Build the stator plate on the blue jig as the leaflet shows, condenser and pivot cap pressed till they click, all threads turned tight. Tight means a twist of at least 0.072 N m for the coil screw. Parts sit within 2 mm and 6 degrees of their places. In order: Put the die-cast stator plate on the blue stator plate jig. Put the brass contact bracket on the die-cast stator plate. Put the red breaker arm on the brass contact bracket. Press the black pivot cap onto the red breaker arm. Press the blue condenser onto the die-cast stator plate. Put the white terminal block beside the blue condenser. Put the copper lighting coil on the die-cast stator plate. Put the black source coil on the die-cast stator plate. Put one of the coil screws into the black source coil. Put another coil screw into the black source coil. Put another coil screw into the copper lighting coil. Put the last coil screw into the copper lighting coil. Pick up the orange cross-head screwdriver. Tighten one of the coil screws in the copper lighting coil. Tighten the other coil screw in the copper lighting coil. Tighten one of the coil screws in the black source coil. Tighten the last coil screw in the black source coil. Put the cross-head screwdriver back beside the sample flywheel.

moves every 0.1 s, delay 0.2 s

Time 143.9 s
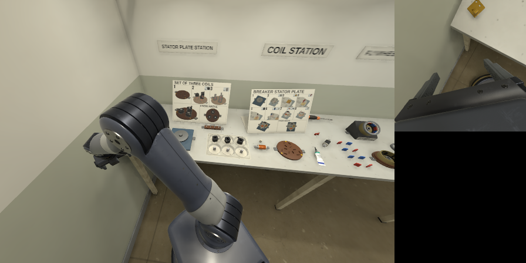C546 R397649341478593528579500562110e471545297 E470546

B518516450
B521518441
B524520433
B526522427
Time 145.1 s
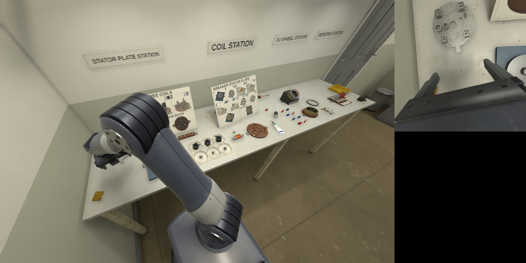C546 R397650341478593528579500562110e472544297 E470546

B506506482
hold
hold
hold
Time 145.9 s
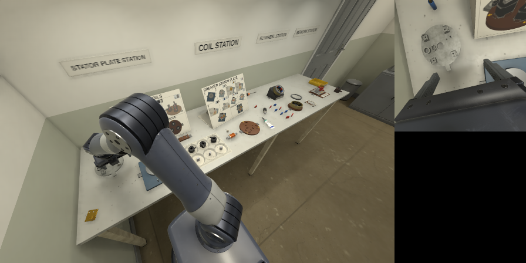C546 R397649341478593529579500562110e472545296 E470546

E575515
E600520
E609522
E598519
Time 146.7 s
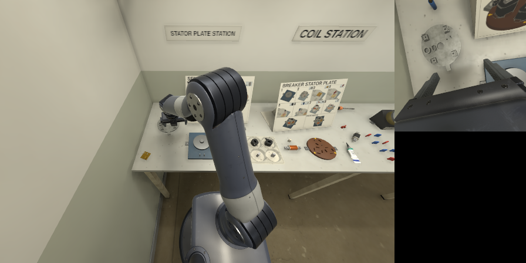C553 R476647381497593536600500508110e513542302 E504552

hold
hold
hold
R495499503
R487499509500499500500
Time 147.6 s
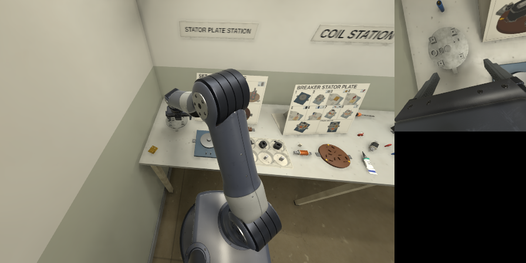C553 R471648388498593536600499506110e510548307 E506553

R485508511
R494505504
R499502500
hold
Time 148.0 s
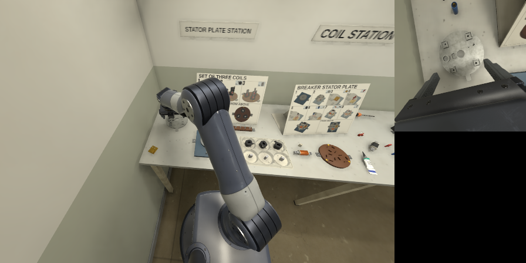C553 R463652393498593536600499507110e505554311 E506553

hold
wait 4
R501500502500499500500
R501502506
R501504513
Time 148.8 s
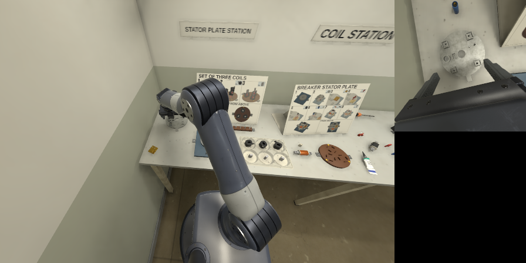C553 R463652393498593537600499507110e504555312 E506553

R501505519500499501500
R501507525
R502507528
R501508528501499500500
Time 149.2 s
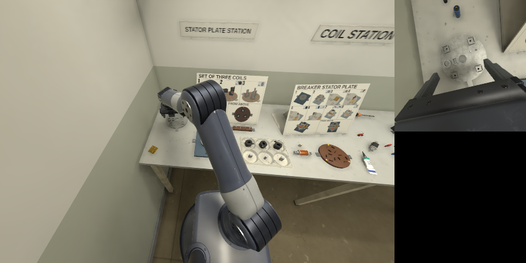C553 R463654400497593536600500509110e504560317 E506553

R501508526
R501510520
R501511514500499501500
R501512508
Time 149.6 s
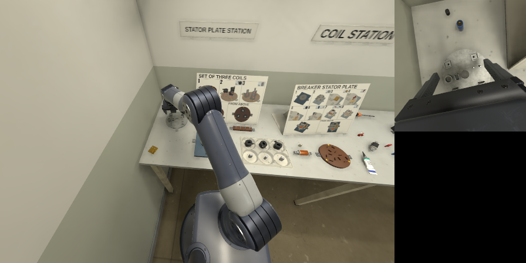C553 R463658412497593537600500510110e503570324 E506553

R501513503
R501512500501500500500
R501510499
R501507498
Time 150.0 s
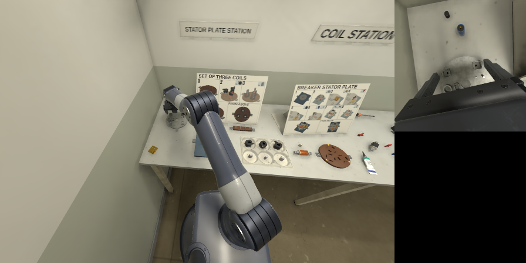C553 R463664415496593536599500511110e502574327 E506553

R500504499
hold
hold
R501499499500500500460
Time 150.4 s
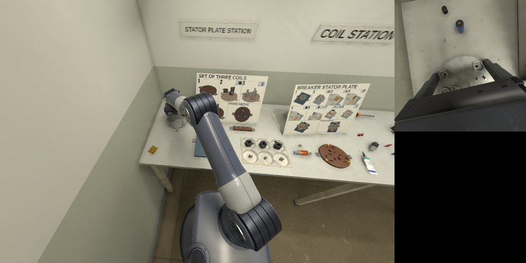C553 R463667415496593537599500511110e502575327 E506553

R501499499500500500460
R501499499500500500460
R501499499500500500460
R501499499500500500490
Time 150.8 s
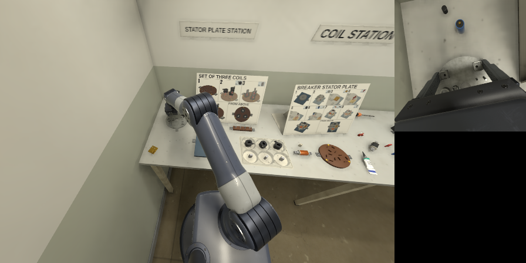C553 R463667415496593537599500511101e502576327 E506553

R501499499500500500490
R501499499500500500490
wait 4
R501496499
R501492499
R501484499
R500476499
R500466499
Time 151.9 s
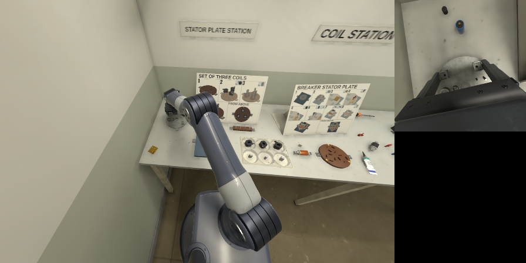C553 R463666415496593537599500511101e503574327 E506553

R501462497
R506464491500501500500
R510469482500502500500
R516476470500503500500
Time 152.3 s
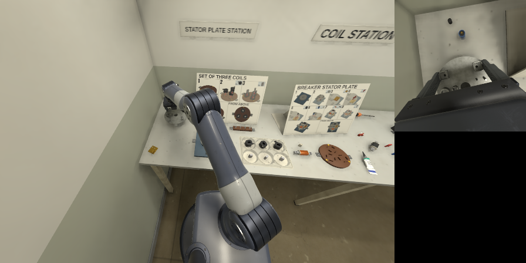C553 R463652415496593537599500510101e505566323 E506553

R522484460499504500500
R526490452499505500500
R528495449499506500500
R529498447499506500500
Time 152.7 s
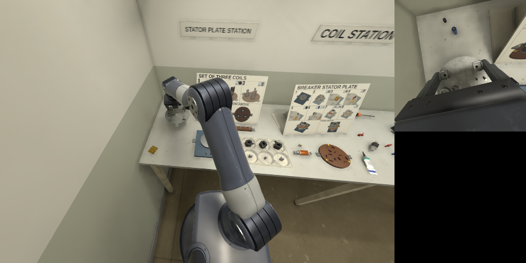C553 R471643401498593537600500505101e511551311 E506553

R529500446499506499500
R527502448499505499500
R525505453499504500500
R521510463499503500500
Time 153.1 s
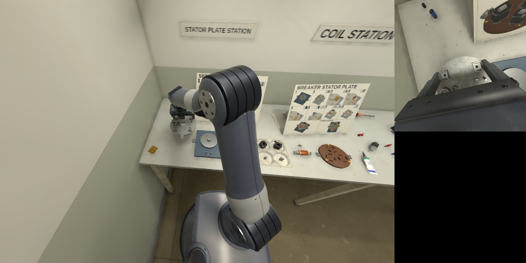C553 R483643379501593537600500497101e518538296 E506553

R515513474
R508515485
R504514494500501500500
R501510498
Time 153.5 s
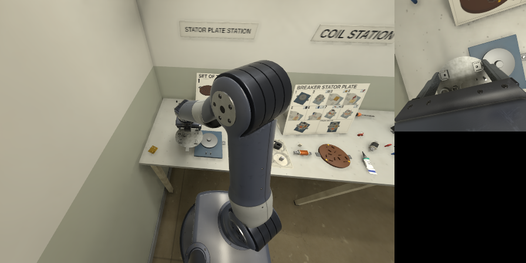C553 R490648365502593537600500493101e520535292 E506553

R501506499
hold
hold
hold
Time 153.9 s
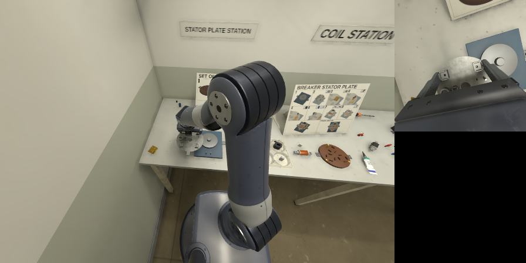C553 R491653364503593537600500493101e519537293 E506553

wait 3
R506499500
R513500502
R524501505
R533502508500501500500
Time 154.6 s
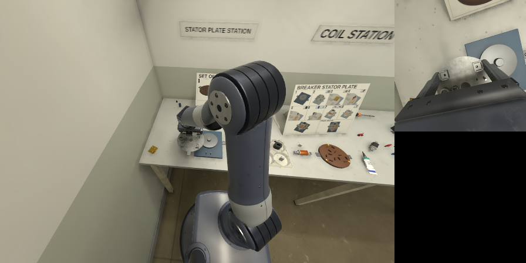C553 R493653365503593537600500493101e520536294 E506553

R541503509
R542504509
R539505509500501500500
R529506506
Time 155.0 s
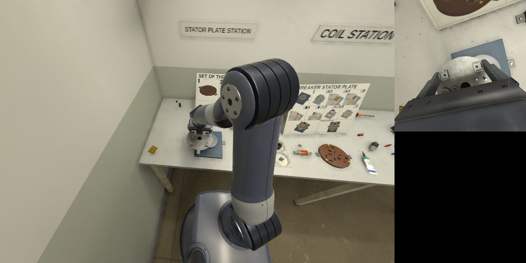C553 R509655369503593537600500492101e527536296 E506553

R519505503
R511503501
R505501500
hold
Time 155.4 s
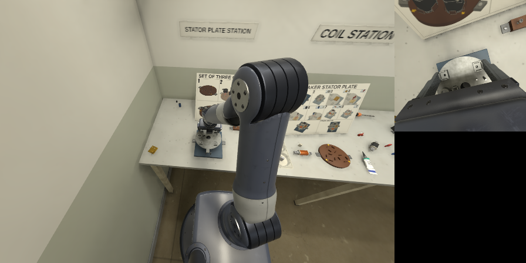C553 R518657371503593537600500491101e530537298 E506553

hold
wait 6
R501501499
R501502499
R501504499
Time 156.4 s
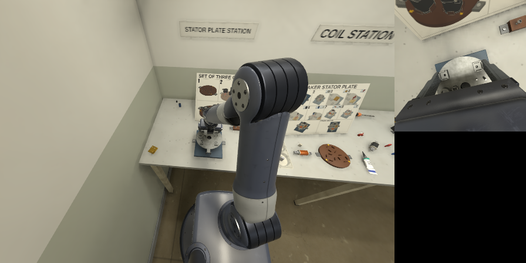C553 R518657371503593537600500491101e530537299 E506553

R500505498
R500506498
R501506499
R501505500
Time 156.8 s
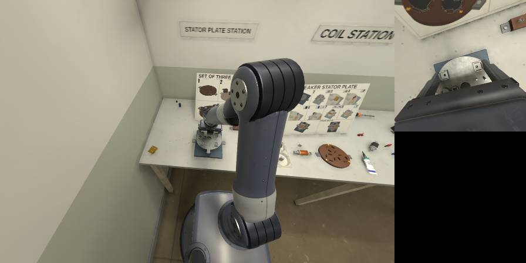C553 R518660371503593537600500491101e529538301 E506553

R501503499
hold
hold
R500500499499500500510
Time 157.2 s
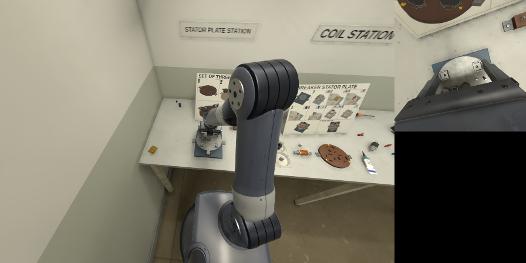C553 R519662371503593537600500491101e529539302 E506553

hold
hold
hold
hold
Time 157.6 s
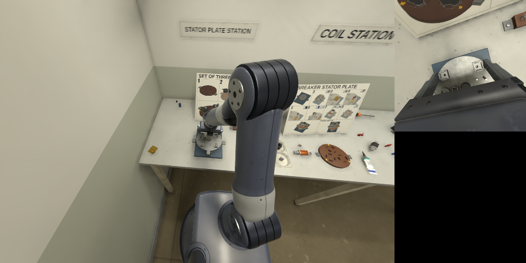C553 R518662371503593536600500491110e529539302 E506553

hold
R501497499
R501493499
R500485499
R498477499500500501500
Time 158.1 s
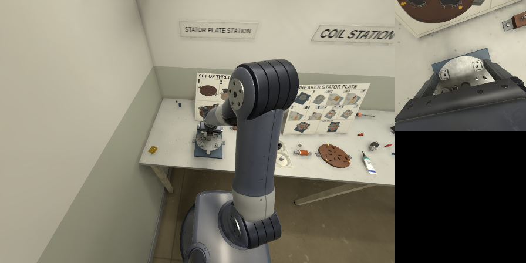C553 R518661370503593536600500491110e529538301 E506553

R490473497498501503500
R480474494496503504460
R466480490492505507460
R454486487490506510460
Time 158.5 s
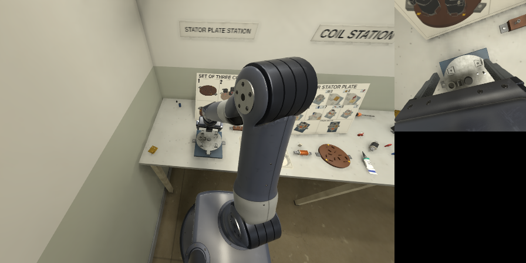C553 R514650369501594533599503489109e530534294 E506553

R446492485489506510460
R442495484488507510460
R441498484488507509460
R441499484488507508460
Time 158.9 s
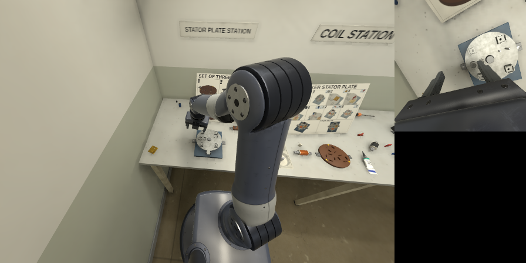C553 R492646363490598518596514478073e525535293 E506553

R443501484488507507460
R447501484486506506500
R452501484483505505500
R459502486480504504500
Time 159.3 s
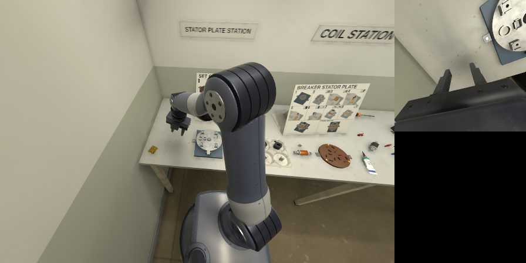C553 R467646356481598501592518465037e515540297 E506553

R464503487478503504500
R468503487477502503500
R470504487477502503500
R473506488479502502500
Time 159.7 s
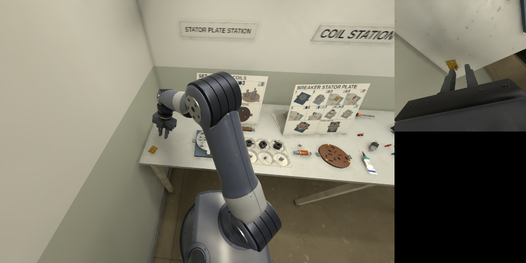C553 R450647351476593472590510457024e506550307 E506553

R480510491484501502500
R486513494489501502500
R493515496
R498516498498500500500
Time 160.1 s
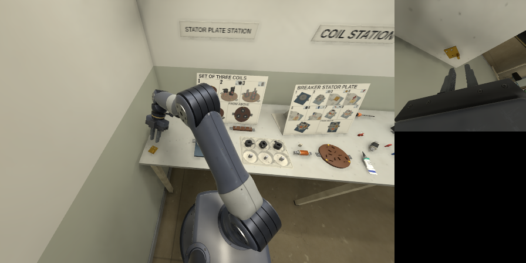C553 R440652347473582450588500453024e499562315 E506553

R500513498
R501508499
hold
hold
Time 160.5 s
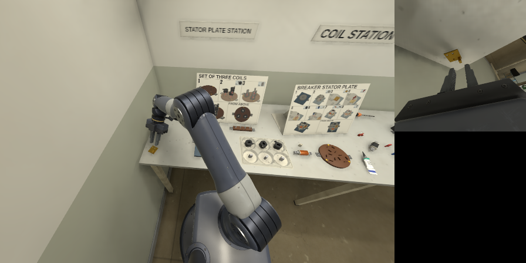C553 R440657346474582449589499454024e498565317 E506553

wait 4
R500501497
R499503493500499501500
R497507489500498501500
R496510488
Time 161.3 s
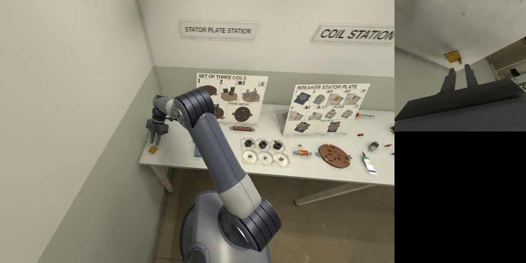C553 R440658345474582449589500454024e497565317 E506553

R496513489500499500500
R497514491500499500500
R498513495501499500500
R498511498
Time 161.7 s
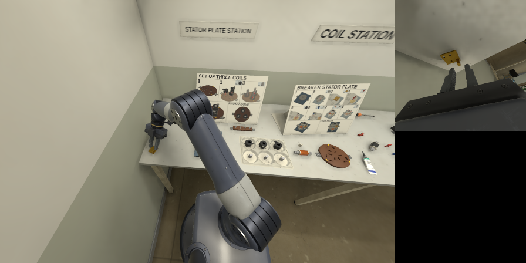C553 R438663341474582448590500456024e495567317 E506553

R499507500500500500500
R500504500
hold
hold
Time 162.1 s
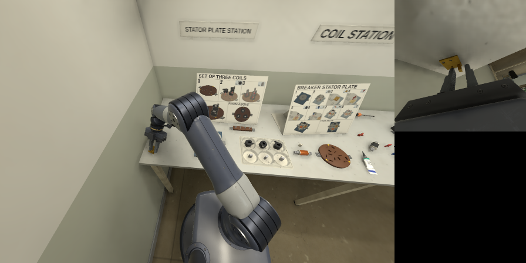C553 R437667341475582448590500456024e494569317 E506553

R501499500500500500476
hold
hold
hold
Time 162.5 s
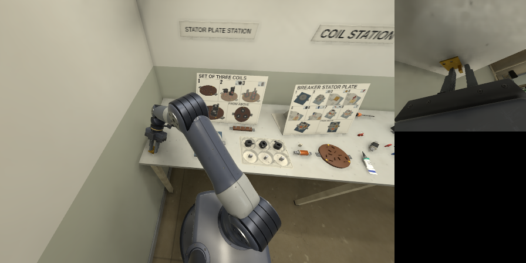C553 R437667341475582448590500456015e494569318 E506553

hold
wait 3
R500496499
R500492499
R501483499
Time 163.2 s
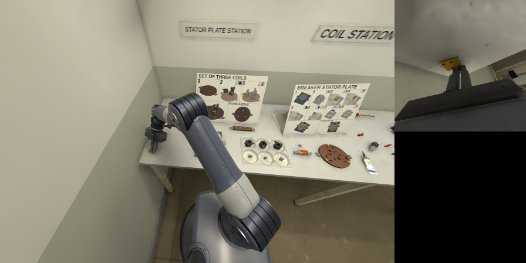C553 R437667341475582448590500456007e494569317 E506553

R501474499
R502467500501500500500
R504463501503500500500
R510467502507499500500
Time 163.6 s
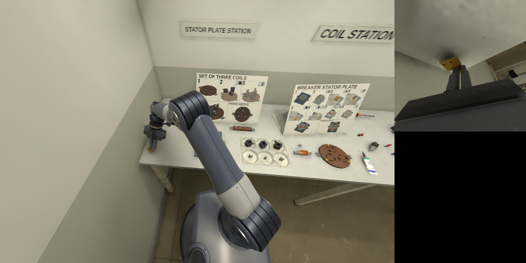C553 R437659341475582448590500456007e496564315 E506553

R516474504511499500500
R524483506517499499500
R530491509522499499500
R533494510524499499500
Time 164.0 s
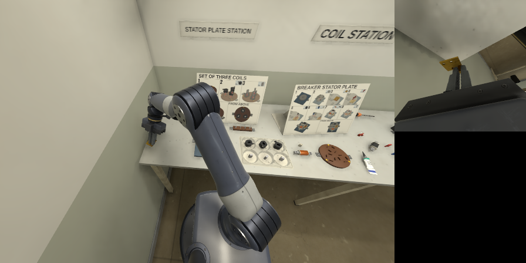C553 R444646343476590463590507458007e503552307 E506553

R534495510524499498500
R535496510524498498500
R537497510523498497500
R542497510519498497500
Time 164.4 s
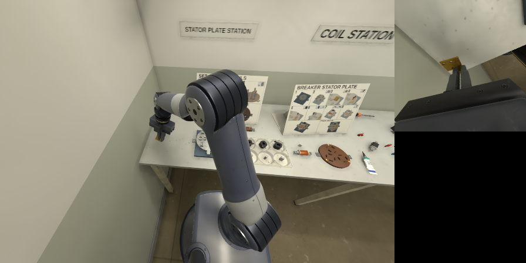C553 R456644347477597492591518463007e513539295 E506553

R548497510514497496500
R557498510510495495500
R561499509505494494500
R561500508501494494500
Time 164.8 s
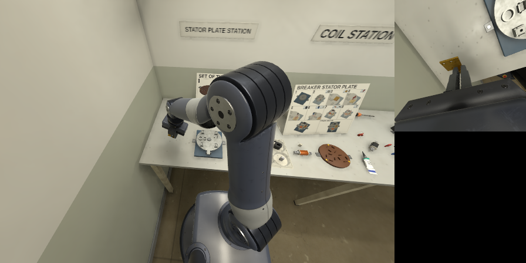C553 R475643352481597516594522473007e523533287 E506553

R558500508498495495500
R553501506493495496500
R544501503487495496500
R536501500481495497500
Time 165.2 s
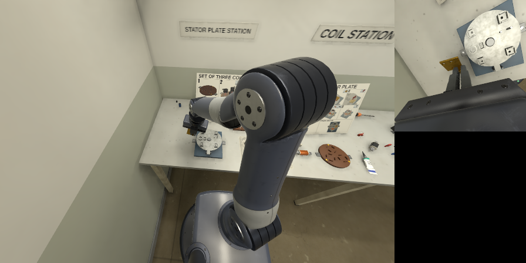C553 R500644356487598515597516481007e531532287 E506553

R531502499477496498500
R530503499476496499500
R530503498476496499500
R529502498476496499500
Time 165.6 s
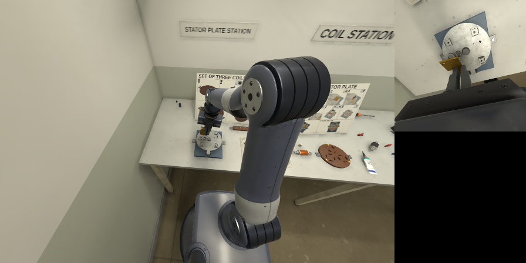C553 R516644356491599487599507485007e534537300 E506553

R527503498477497499500
R524507498480497500500
R519510498485498500500
R512512498491499500500
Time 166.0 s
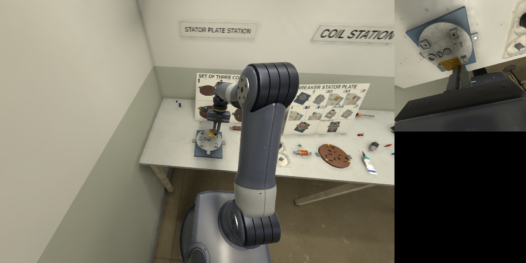C553 R528646355493588453599501488007e537547315 E506553

R506513498495499500500
R502510499
R501506499
R500502499
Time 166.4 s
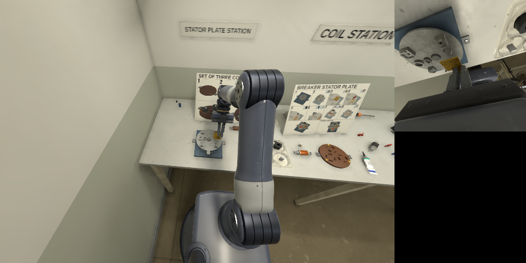C553 R532652355494581442600500490007e538553322 E506553

hold
hold
hold
hold
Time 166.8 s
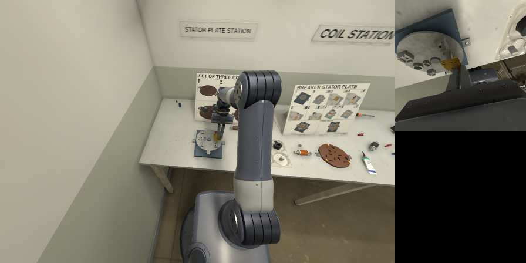C553 R532653355494582442600500490007e538554322 E506553

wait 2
R501500499
R501501499
R501501499
R501501499
R501502499
R501502499
R501502499
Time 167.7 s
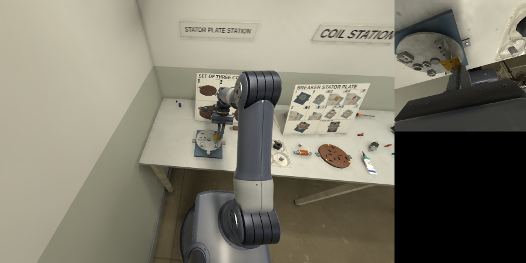C553 R532654355494582443600500490007e538554322 E506553

R501503499
R500503499
R500502499
R500503499
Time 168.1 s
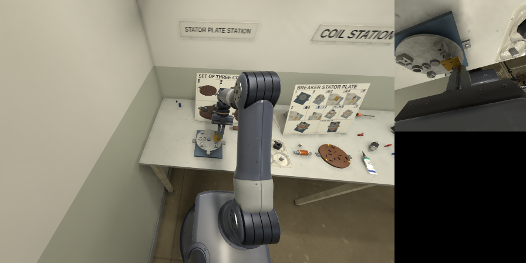C553 R532655355494582442600500490007e538555323 E506553

R501505499
R501507499
R501509499
R500508499
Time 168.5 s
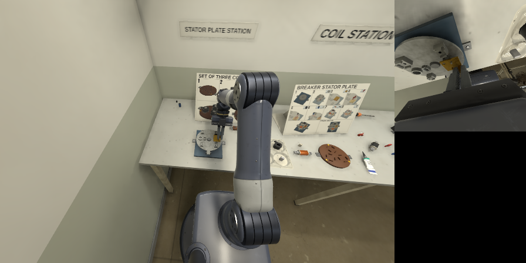C553 R532657355494582442600500490007e538556324 E506553

R500506499
hold
hold
R500502499500500500510
